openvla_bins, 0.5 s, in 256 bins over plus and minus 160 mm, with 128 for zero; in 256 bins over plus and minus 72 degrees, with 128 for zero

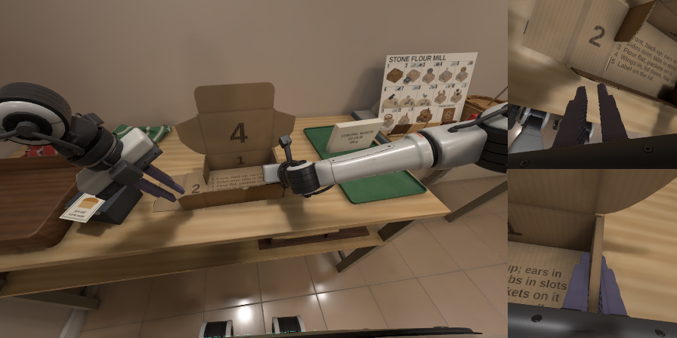R 73 -8 614, -12 -11 99, 99 -11 10, 9. L -198 59 423, 30 49 82, 70 -70 17, 16. Base. Head -3 46. Camera 459, 0 -69 -72

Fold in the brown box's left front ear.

128 128 128 128 128 128 0 131 173 144 109 129 109 32 128 128 128 128 128
